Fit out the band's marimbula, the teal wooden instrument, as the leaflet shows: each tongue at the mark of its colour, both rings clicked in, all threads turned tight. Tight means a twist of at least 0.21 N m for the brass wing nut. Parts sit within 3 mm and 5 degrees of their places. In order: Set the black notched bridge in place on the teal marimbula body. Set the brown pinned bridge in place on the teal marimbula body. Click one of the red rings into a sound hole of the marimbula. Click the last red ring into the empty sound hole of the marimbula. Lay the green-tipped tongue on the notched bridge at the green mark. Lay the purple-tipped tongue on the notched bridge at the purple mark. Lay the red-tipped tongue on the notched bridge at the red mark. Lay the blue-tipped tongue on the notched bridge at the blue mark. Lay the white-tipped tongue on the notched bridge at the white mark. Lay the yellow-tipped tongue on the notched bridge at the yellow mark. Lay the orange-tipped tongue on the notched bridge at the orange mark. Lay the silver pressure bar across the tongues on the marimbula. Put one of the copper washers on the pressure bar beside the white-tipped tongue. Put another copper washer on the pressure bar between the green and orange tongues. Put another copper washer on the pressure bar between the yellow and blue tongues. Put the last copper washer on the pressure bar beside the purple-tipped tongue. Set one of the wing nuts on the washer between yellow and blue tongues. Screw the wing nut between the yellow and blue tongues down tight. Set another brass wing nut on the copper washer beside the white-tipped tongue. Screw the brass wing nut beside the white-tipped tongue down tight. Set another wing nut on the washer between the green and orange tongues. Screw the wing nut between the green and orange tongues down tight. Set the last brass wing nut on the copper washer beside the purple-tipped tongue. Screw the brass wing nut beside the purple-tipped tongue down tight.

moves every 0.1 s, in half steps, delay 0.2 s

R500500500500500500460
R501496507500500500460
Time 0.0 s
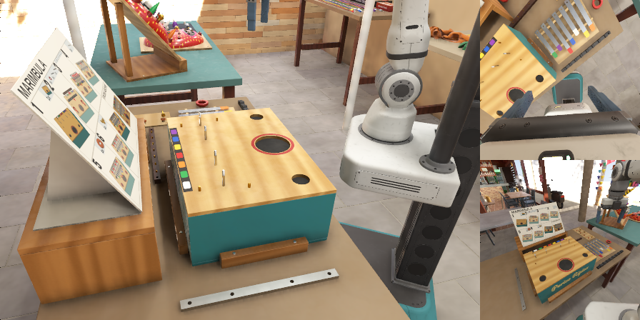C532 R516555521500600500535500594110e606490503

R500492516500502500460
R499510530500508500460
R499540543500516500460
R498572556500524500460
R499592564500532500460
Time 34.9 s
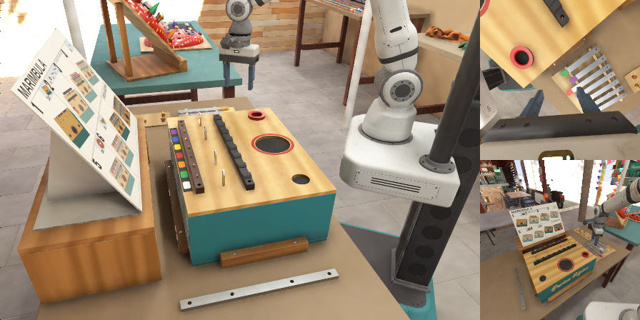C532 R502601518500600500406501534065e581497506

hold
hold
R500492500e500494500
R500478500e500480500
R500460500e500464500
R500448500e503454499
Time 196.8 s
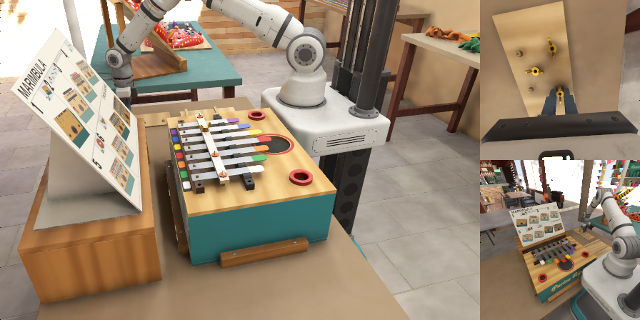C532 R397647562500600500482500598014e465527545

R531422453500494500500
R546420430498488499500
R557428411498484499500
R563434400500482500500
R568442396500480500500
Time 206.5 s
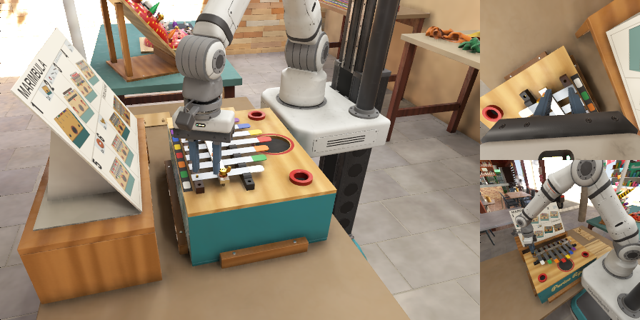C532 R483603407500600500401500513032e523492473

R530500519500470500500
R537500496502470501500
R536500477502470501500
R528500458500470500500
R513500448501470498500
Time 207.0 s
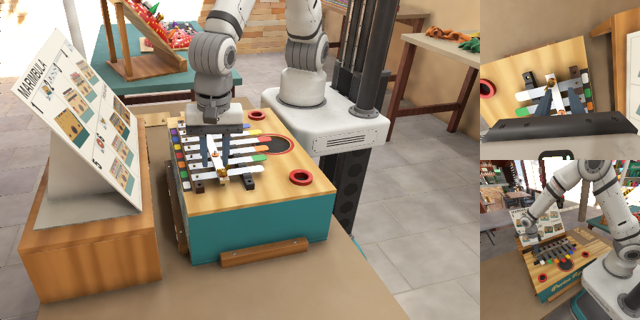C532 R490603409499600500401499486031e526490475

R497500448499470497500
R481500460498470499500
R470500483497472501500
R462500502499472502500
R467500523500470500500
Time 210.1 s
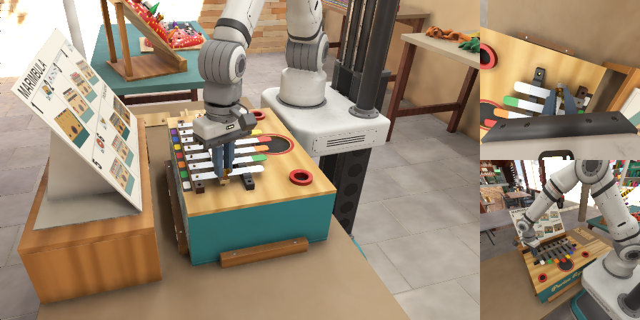C532 R493605407500600500411500454013e527491472

R500500500500600500500
R500500500500600500500
R500500500500596500500
R500500500500588500500
R500500500500584500500
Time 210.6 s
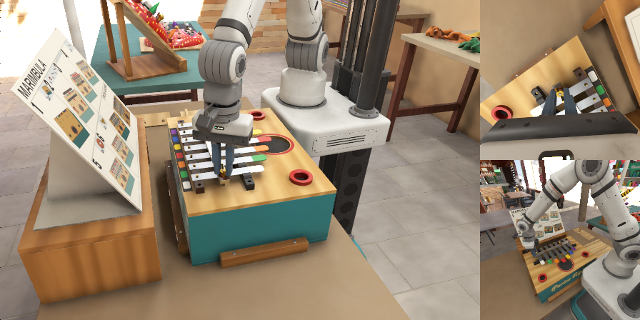C532 R493605407500600500408500539013e527491472

R500500500500584500500
R500500500500586500500
R500500500500584500500
R500500500500566500500
R500500500500478500500
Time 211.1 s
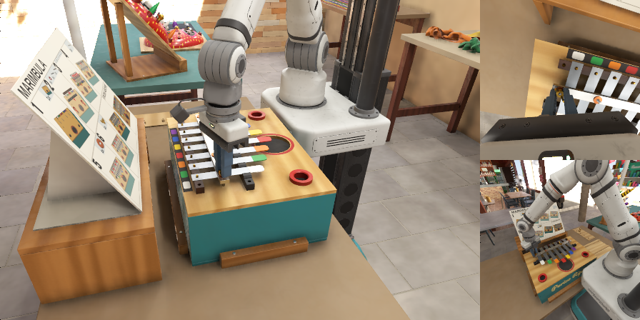C532 R493605407500600501456499590013e527491472

hold
hold
hold
hold
R500500500500498500515
hold
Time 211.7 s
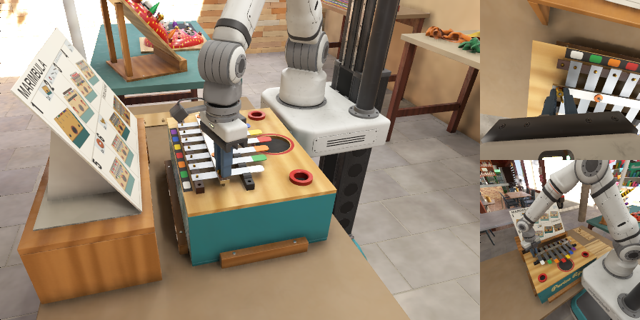C532 R493605407500600501448499586013e527491472

hold
hold
R500492500
R500476500
R493460508
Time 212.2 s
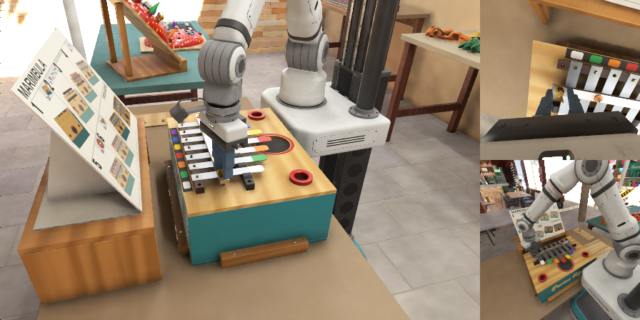C532 R492605407500600501448499585028e527491472

R479452529
R458456554
R437470579
R426484596
R420492602
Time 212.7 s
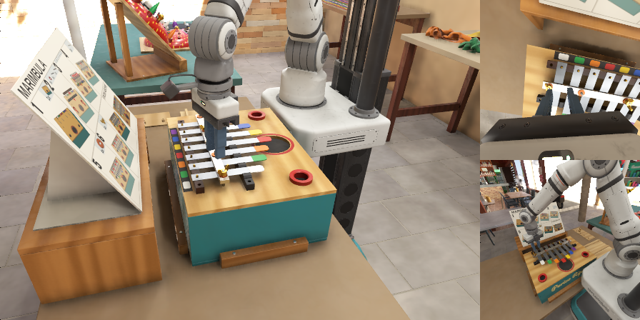C532 R485595416500600500448500585028e526486482

R419496604
R418502605
R418506605502496501500
R418508605502492501500
R418510605502486501500
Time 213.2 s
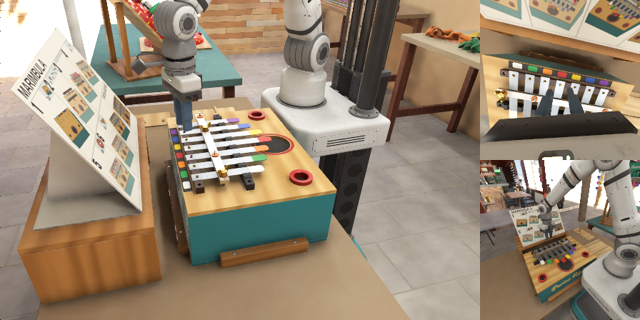C532 R465595443500600500447500585028e521482494

R418512605502480501500
R418514605502474501500
R417516603501470503500
R417518603499468502500
R419520604500468500500
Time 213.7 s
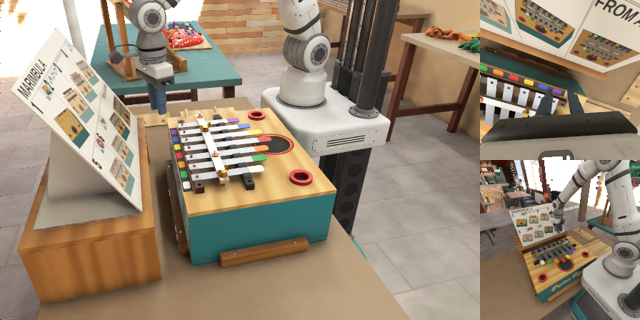C532 R445598470500600500432500574028e511484503

R418524605502468501500
R417524603502466501500
R419526604502466501500
R420528602502468501500
R420532602502468501500
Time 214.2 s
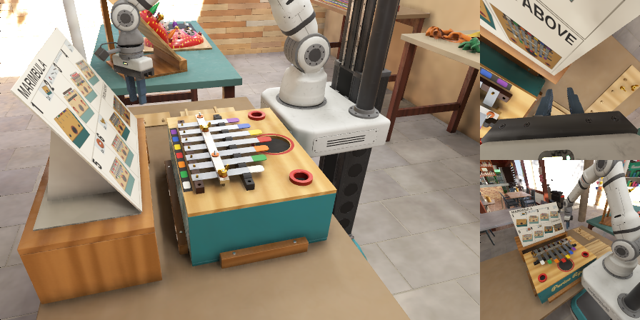C532 R425603497501600500414501551028e498490512

R420534602502468501500
R420538602501468503500
R421542600501468503500
R423548597502466501500
R424554595500466500500
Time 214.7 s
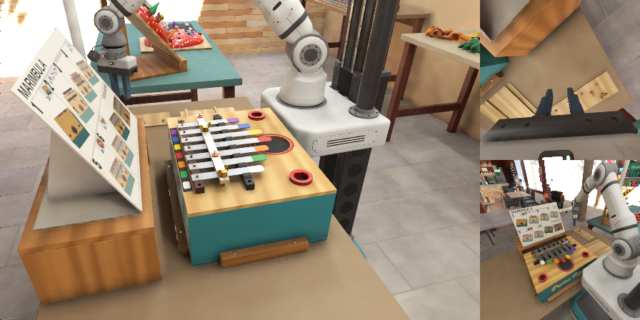C532 R406612523500600500403500526028e482501523

R428562591500468500500
R435568583501470503500
R446574568501474503500
R462574547501480503500
R476568530502488501500
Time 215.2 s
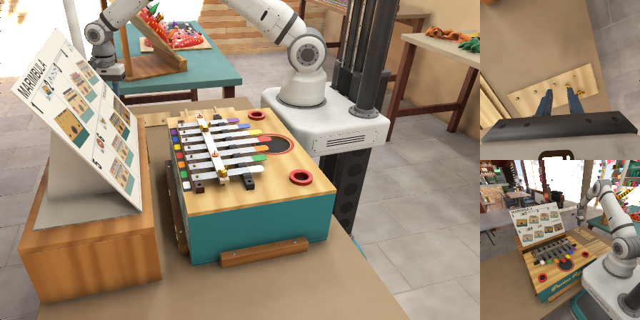C532 R389628545501600500400501499028e467521535

R489554512502494501500
R496538503
R498518499
R498504499
hold
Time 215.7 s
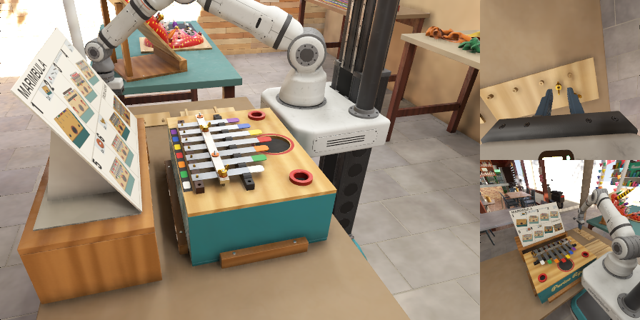C532 R386640550501600500400501493028e462531537

hold
R502504501
R503508502
R507518504500502500500
R509524505498504499500
R507528504
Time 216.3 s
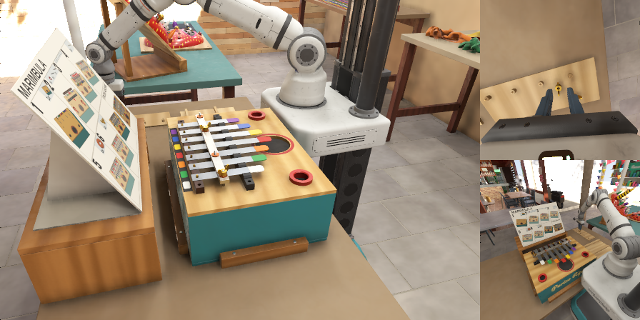C532 R387642550500600500400500493028e462531537

R503528502
R500524500
R500518500
R500510500
hold
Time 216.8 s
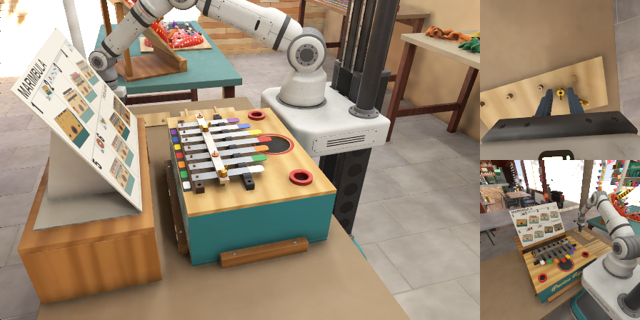C532 R387648550501600499400501495028e461535538

hold
R500498500502500501472
hold
hold
hold
hold
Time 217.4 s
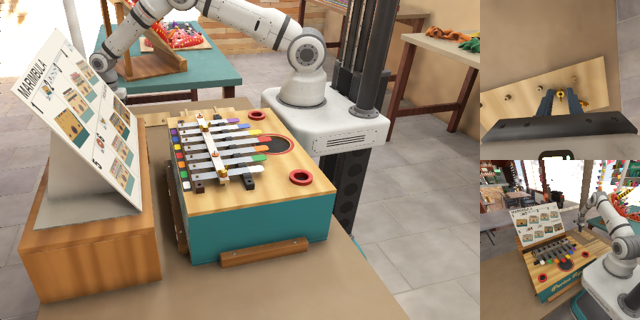C532 R387649550500600500400500495017e461535538

hold
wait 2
R500494500
R500480500
R503462499
R516442488
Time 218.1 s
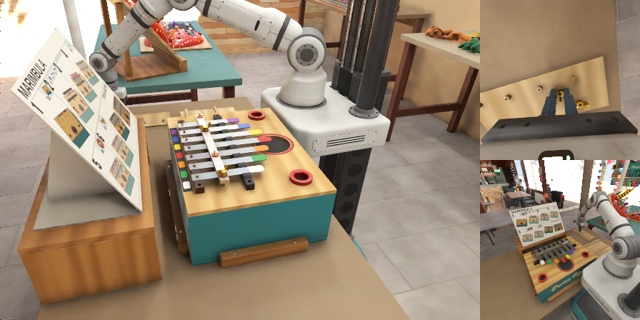C532 R387647550500600500400500495014e461534538

R532426472
R554418448500496500500
R571418430498494499500
R580424419498494499500
R581430413499494497500
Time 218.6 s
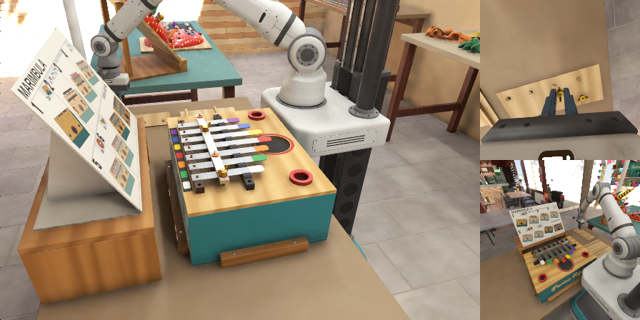C532 R397630541500600500400500493014e471515532

R581434408501492498500
R581438405501492498500
R582442404498492499500
R581446401498494499500
R580450398498494499500
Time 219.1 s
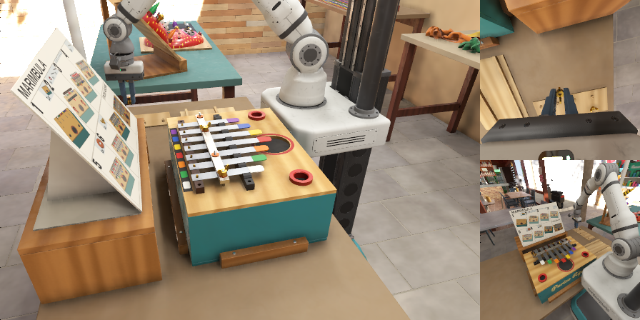C532 R417613517500600500401500487014e489495520

R579454395501492498500
R580460394501492498500
R581462392498494499500
R583466393498494499500
R583470393498492499500
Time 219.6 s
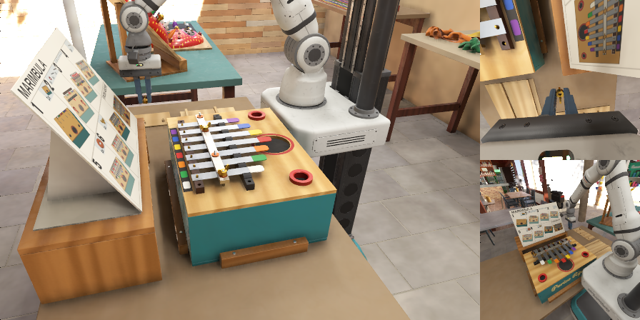C532 R437602490499600501402500481014e506485510

R584476391499492497500
R586478392499492497500
R586480392498494499500
R588484393498494499500
R589490391498492499500
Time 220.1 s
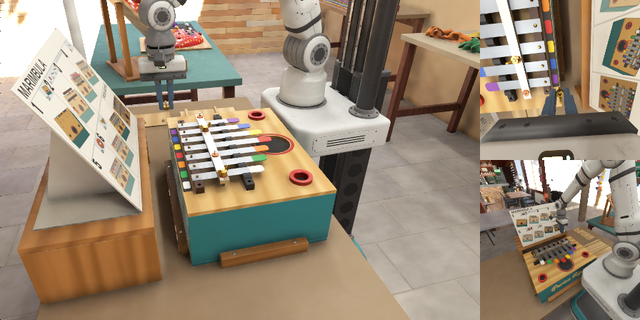C532 R458596463500600501403500475014e520480503

R589496391501492498500
R588502396501494498500
R583508402498494499500
R572514417
R559522432498498499500
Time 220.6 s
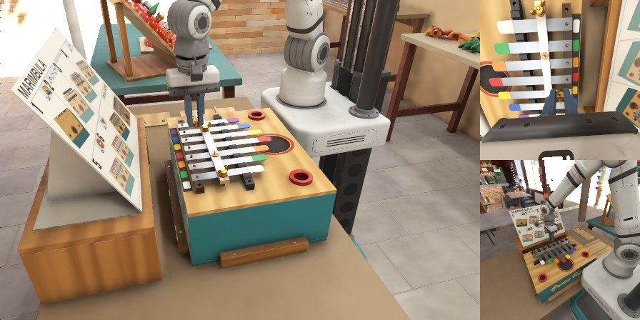C532 R479595437500600501405500469014e527481493

R536530456
R517532478
R504522493
hold
hold
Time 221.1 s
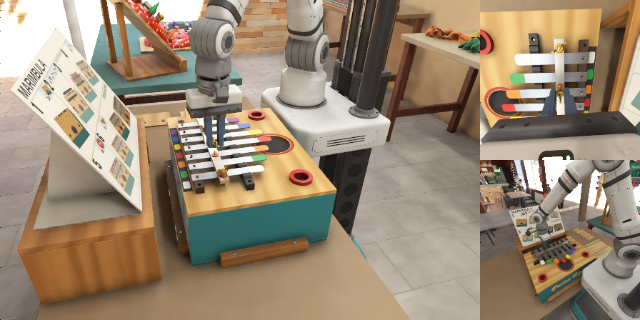C532 R487601427500600500405500468014e527484486

hold
R502502501
R502506501
R500508500
R500508500
R500508500
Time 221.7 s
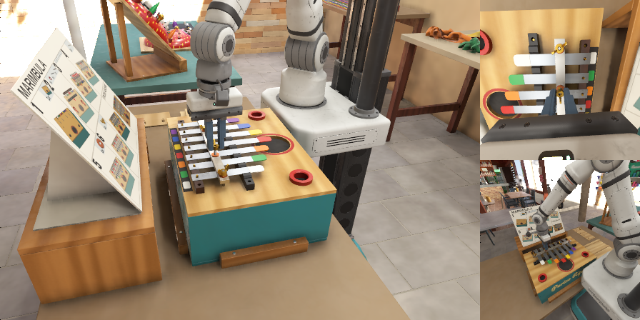C532 R488602427500600500405500468014e527484485

R500508500
R500508500
R500508500
R500504500
R500504500500506500500
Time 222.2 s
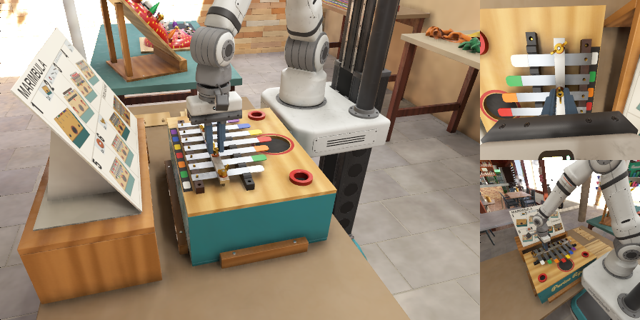C532 R487605427500600500405500468014e526485484

R500504500500538500500
R500504500500576500500
R500504500500602500500
R500504500500614500500
R500504500500618500500
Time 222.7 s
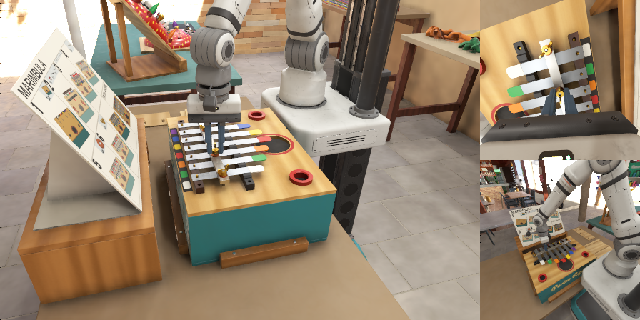C532 R487605427500600500401500512014e526485484

R500504500500612500500
R500504500500574500500
R500504500500532500500
hold
hold
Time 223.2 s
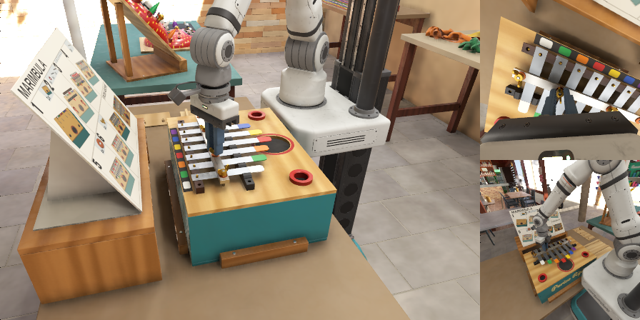C532 R487605427500600500434500575014e526485484

R500500500
hold
hold
hold
R500500500500500500518
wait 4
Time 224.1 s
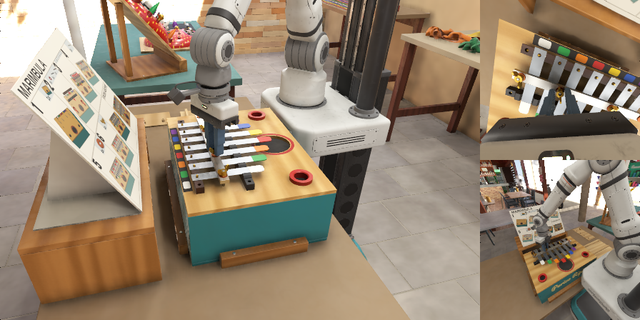C532 R487605427500600500435500576028e526485484

R500492500
R500484500
R488486498
R473494494
R463500497500492500500
